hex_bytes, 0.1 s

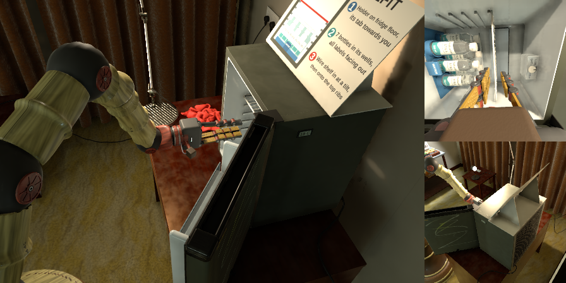R 105 710 813, 96 4 28, 3 -100 1, 28. Base. Camera 1780, 3 69 72, 100 -5 0

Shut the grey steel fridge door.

7B68697A189476B7FBC9A800800800
